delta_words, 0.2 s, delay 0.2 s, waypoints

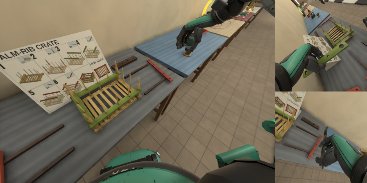R 222 200 419, 0 100 0, -55 0 84, 40, tips 14 19 124, 21 74 125, 4 74 125, -12 75 122, -28 77 109. L -506 138 196, -1 100 0, -76 -1 -65, 20, tips 16 -29 124, 21 -65 125, 4 -64 125, -13 -62 121, -28 -61 109. Base. Head -14 44. Camera 466, 2 78 62, 100 -3 0

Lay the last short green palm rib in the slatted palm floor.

R down 1 tipaway 0 open 1t500500500i500500500m500500500r500500500l500500500 L right 77 down 23 away 33 tipaway 0 close 15t500474491i499515495m500508497r501504499 B500500500 E501497
